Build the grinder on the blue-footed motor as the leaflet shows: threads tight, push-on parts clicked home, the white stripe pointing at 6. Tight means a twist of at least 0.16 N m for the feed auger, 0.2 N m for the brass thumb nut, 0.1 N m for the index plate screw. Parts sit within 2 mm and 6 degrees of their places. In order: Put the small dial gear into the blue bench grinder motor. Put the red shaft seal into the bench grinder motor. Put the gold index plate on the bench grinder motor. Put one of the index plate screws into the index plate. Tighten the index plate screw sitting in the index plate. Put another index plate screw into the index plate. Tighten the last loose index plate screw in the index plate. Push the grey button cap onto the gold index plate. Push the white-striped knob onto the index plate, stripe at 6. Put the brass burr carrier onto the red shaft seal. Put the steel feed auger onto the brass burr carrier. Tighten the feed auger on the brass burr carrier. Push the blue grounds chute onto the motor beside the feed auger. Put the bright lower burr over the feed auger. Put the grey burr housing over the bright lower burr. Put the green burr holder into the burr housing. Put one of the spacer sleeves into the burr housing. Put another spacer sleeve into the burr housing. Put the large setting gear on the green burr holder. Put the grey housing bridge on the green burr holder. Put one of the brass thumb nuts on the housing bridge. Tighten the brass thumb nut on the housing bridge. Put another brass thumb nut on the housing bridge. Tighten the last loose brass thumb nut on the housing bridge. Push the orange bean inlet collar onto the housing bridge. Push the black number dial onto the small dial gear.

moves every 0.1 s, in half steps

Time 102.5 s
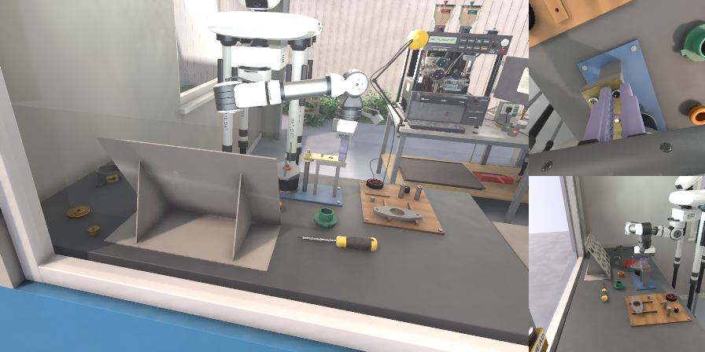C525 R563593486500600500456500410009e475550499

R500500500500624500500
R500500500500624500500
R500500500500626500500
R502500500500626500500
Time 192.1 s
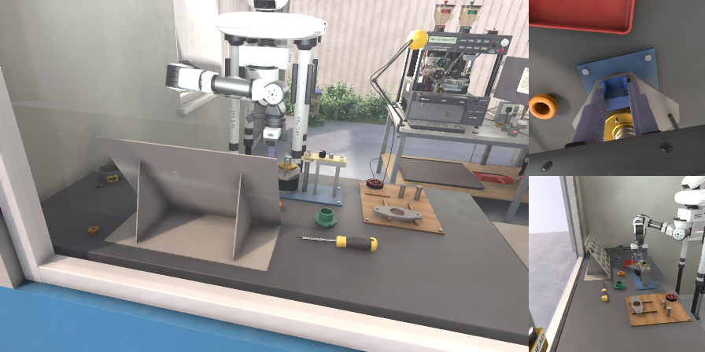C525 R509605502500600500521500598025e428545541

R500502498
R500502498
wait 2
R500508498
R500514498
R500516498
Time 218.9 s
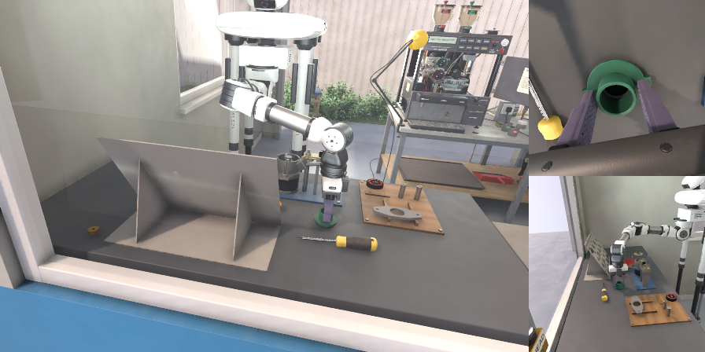C525 R548622451500600500514500599040e479551508

hold
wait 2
R500478500
R498452502500498500500
R496418509500492500500
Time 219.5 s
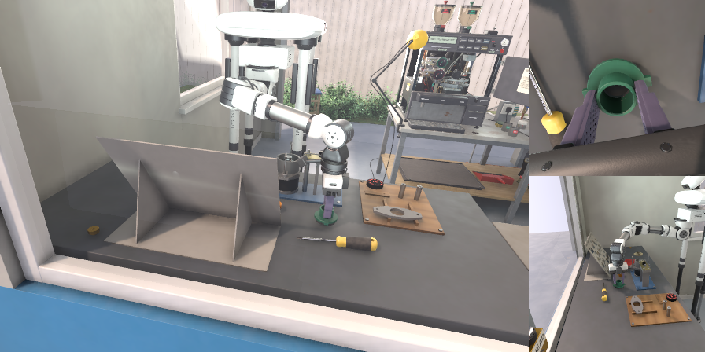C525 R548617451500600500514500599039e478549508

R490396520500482500500
R481382538500466500500
R470384557500450500500
R460396577500432500500
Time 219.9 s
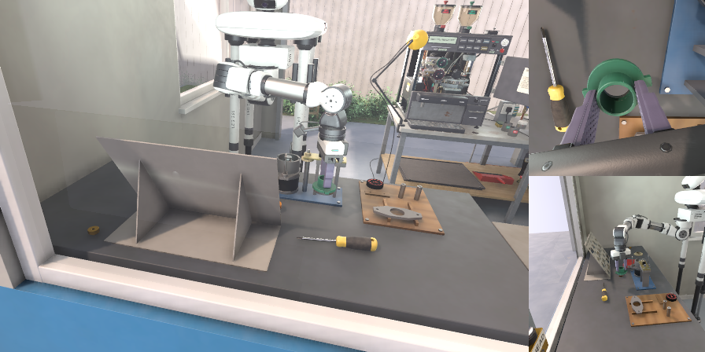C525 R544595458500600499492501600039e472537513

R450414593500418502500
R444432602502408502500
R443446607502404502500
R443458607502404500500
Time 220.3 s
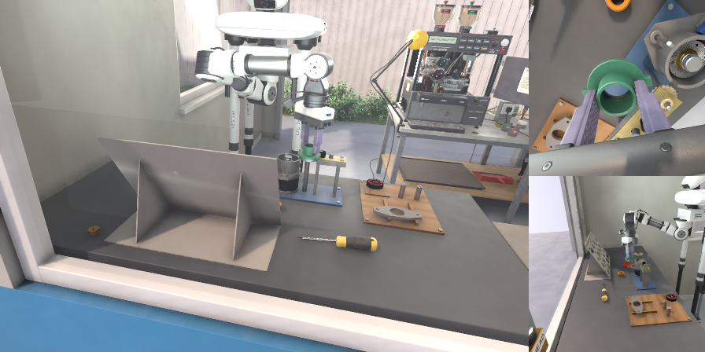C525 R534580478500600499436501576039e455531522

R444470602502408500500
R452498589502422502500
R462528570500438502500
R476552545502458502500
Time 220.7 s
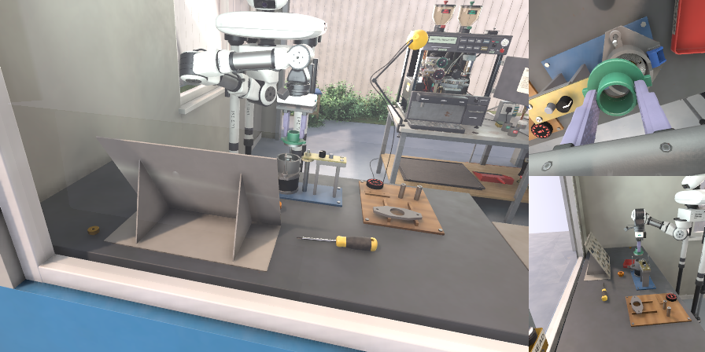C525 R524579496500600499405500531039e442535531

R488558523502478500500
R496546509502492500500
R498528502
hold
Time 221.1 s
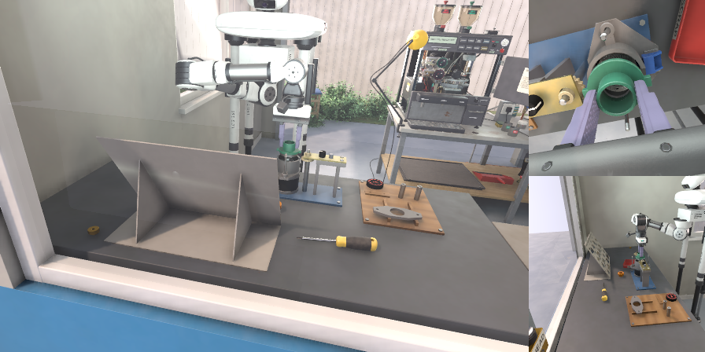C525 R522589499500600500402500521039e438541531

R500502500
R500500500
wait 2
R500502500
R500504498
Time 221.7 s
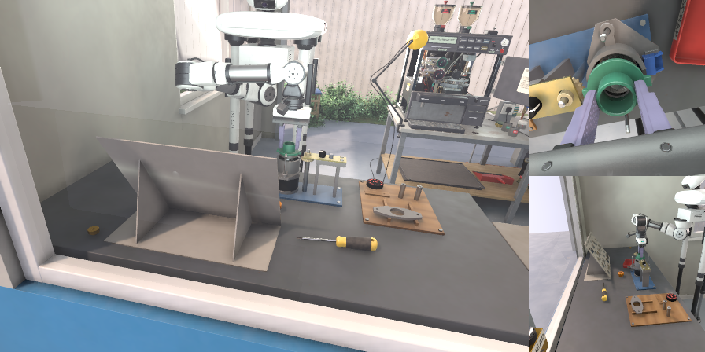C525 R522589499500600500402500521039e438541531

R500508498
R500510500
R500512502
R500510500
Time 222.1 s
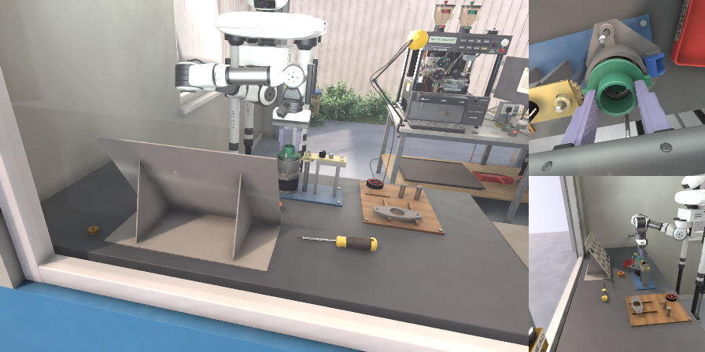C525 R522592499500600500402500521039e438542531

R500510500
R500510500
R500508500
R500506500
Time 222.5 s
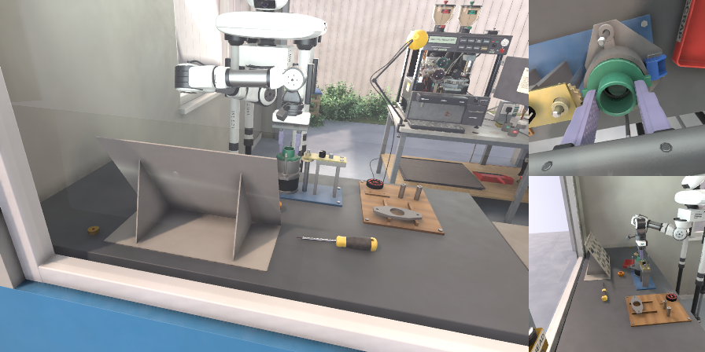C525 R522593499500600500402500521039e438543531

R500504502
hold
R501504504
hold
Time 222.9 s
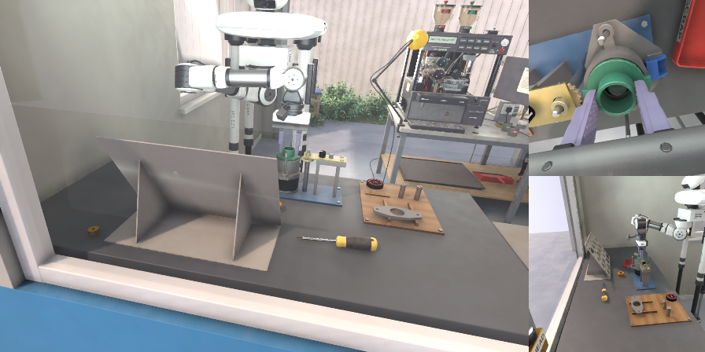C525 R522594499500600500402500521039e438543531

R501506504
hold
hold
R500502500
R500506498
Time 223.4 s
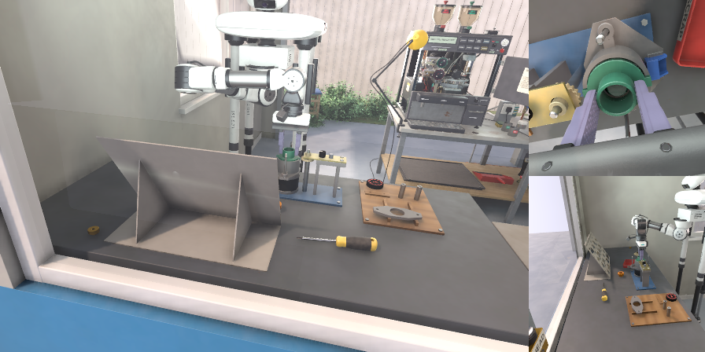C525 R522595499500600500402500521039e438544531

R500508498
R500504498
hold
hold
R500502498500498500510
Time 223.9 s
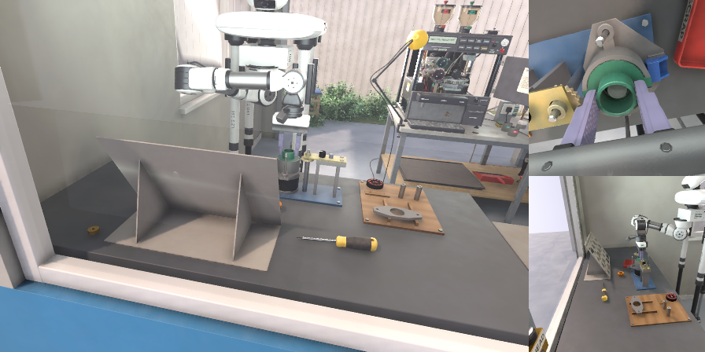C525 R522595499500600500402500521039e438544531

R500500498498498500507
hold
R500500500
hold
hold
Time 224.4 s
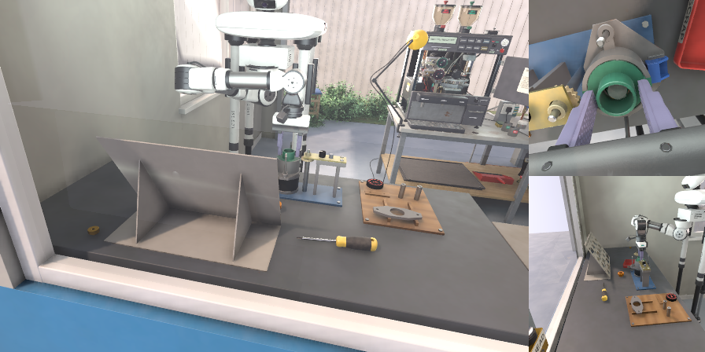C525 R522595499500600500402500520046e438544531

hold
hold
R500478500
R502456500
R516432499
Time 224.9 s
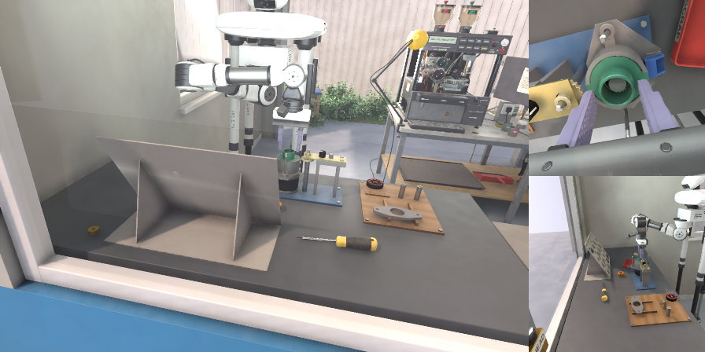C525 R523590499500600499402500520046e438542531

R538426497
R570446493
R600476491502500500500
R622500489
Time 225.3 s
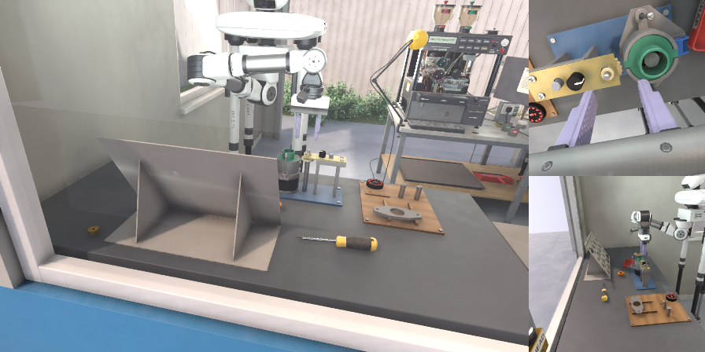C525 R538580497500600500402500520046e450535524

R634512487500500500482
R638518488
R638520488
R636520486
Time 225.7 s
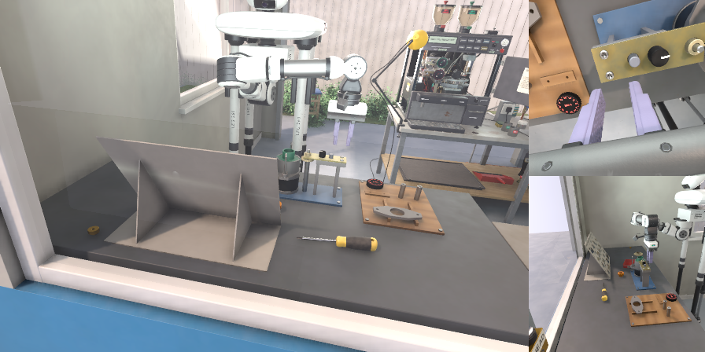C525 R563583495499600500402499520028e475534513

R636520486
R638520488
R638522486
R636526486
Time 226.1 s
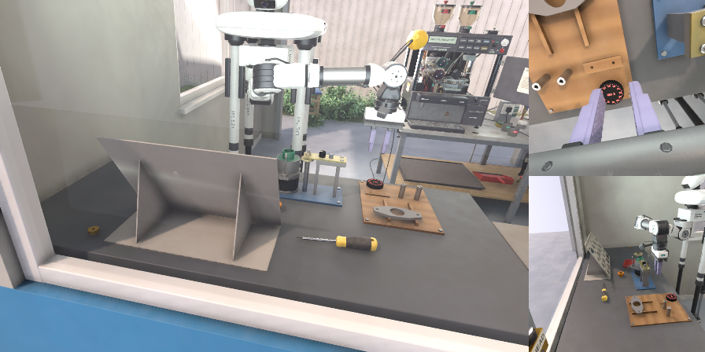C525 R594588492499600501402499520028e502537509

R632534487
R614554489
R588576490
R553582492
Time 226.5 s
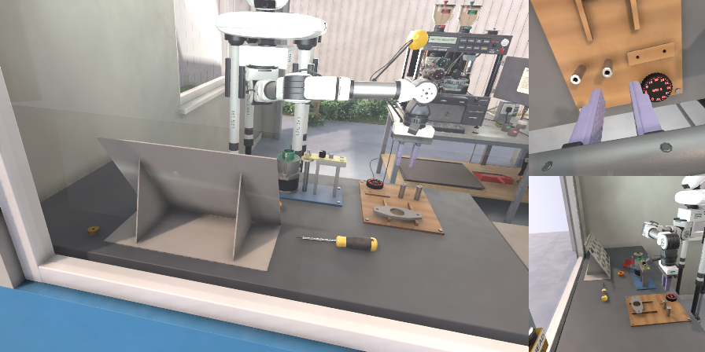C525 R615599490499600500402499520028e526544511

R526572495
R507550497
R502530498
hold
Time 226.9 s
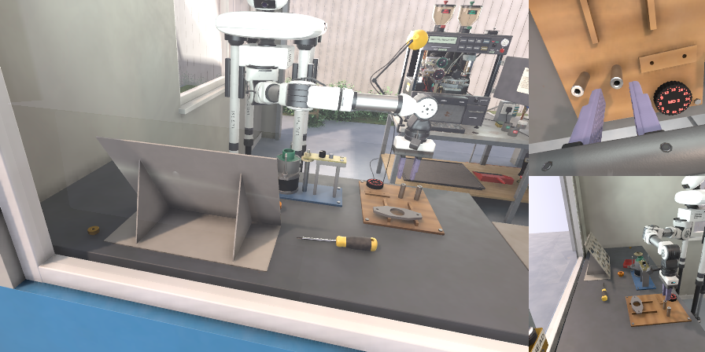C525 R617608490500600500402500520028e530549511

hold
hold
R500516498
R499532496
R498542498
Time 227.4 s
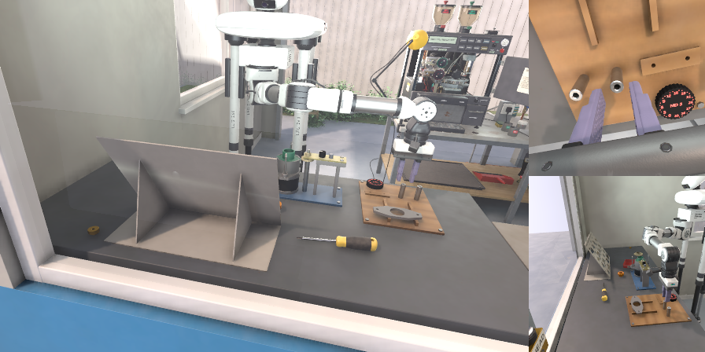C525 R617611490500600500402500520028e529551511

R498538498
R500526500
R500514500
R500506500
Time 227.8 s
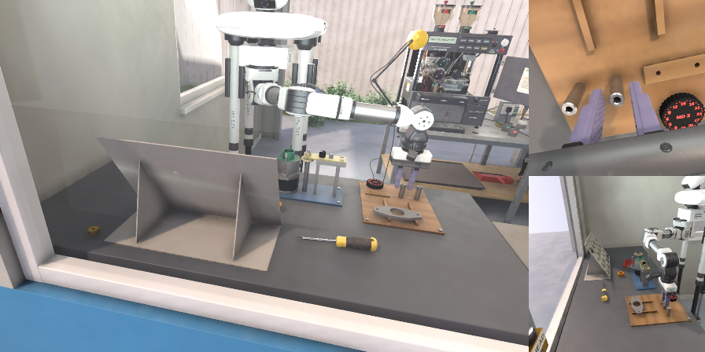C525 R617617490500600500402500520028e529554511

hold
hold
R500500500500500500472
hold
hold
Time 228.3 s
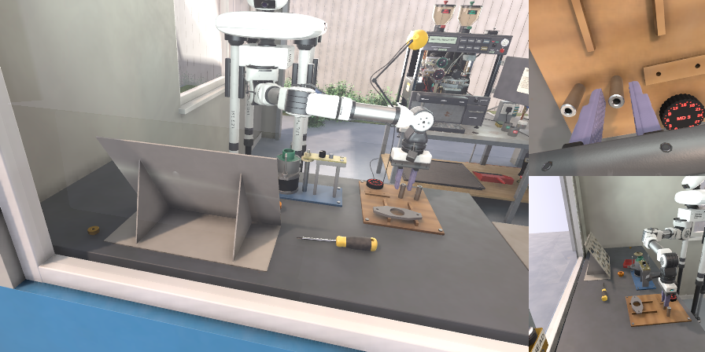C525 R617617489500600500402500520021e529554510

hold
hold
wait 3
R500480500
R500456500
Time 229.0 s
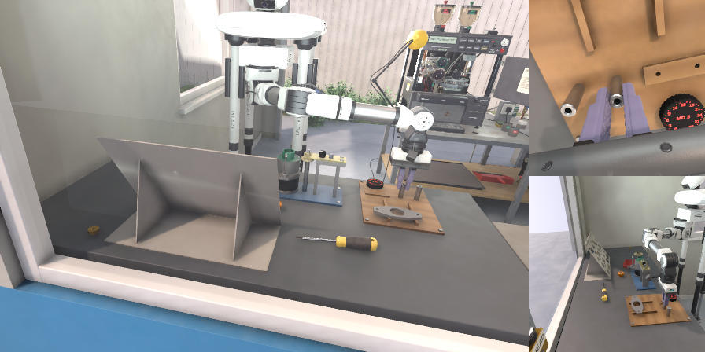C525 R617616489500600500402500520015e529554510

R496422501
R488400500
R469386498
R447388498
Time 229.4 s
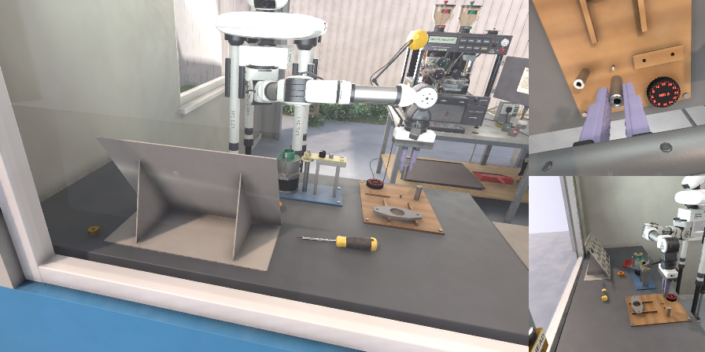C525 R614598489500600499402500520015e526544511

R420402497
R397424495
R381450494
R373468494502498500500
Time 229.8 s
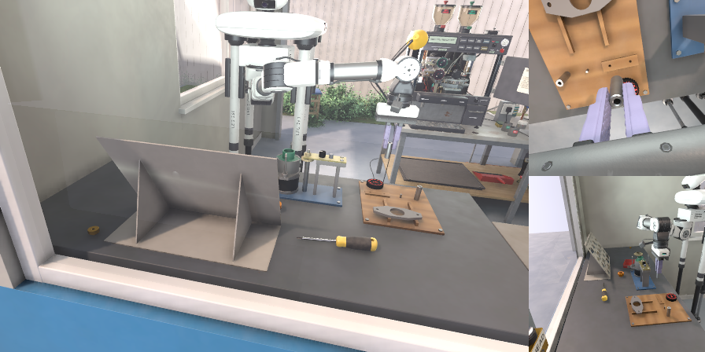C525 R595581489500600499402500520015e508535510

R368480492
R366484493
R366486493e378486521
R366486493
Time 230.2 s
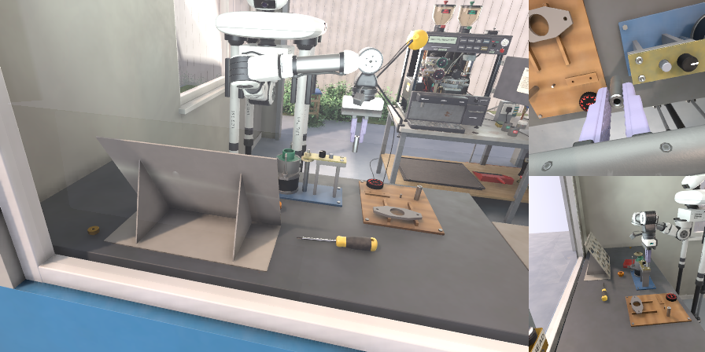C525 R568577487501600499402501519015e482532512

R367484495
R367486495
R366486493
R368488492
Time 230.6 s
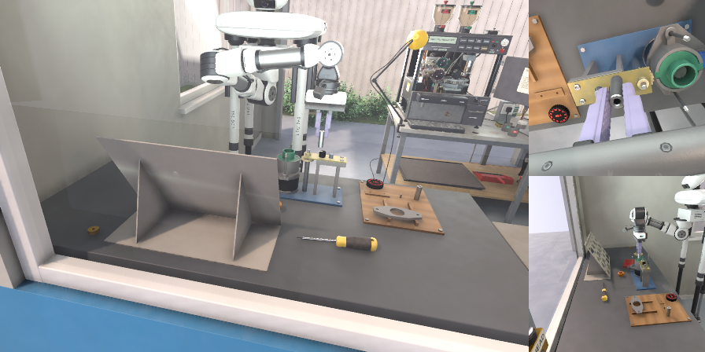C525 R541574486501600500402501519015e459532520

R383490494500498502500
R402498496
R434516496
R463528499
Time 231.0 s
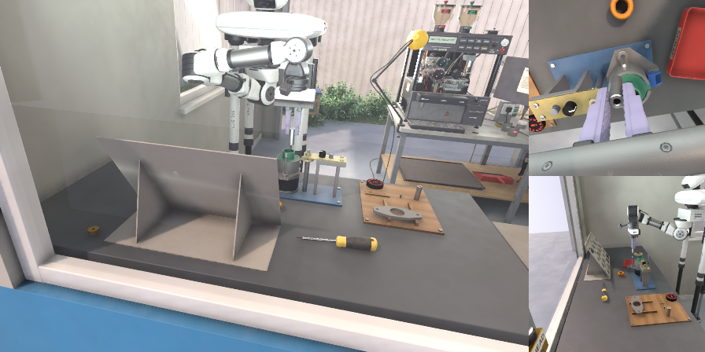C525 R522573485500600500402500518015e444535529

R485526499
R496516499
R500508500
R500504500
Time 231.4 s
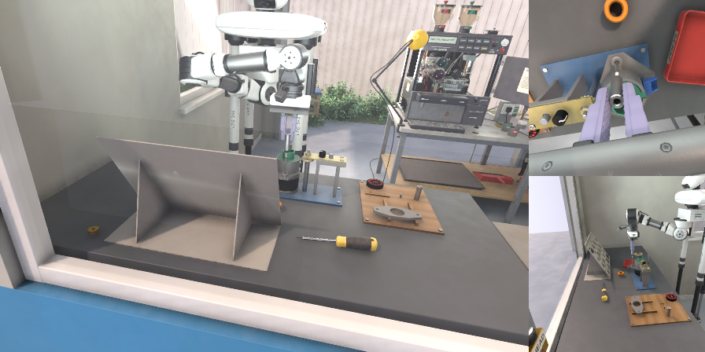C525 R519578485500600500402500518015e442537529

hold
hold
hold
R500504500
R500508498
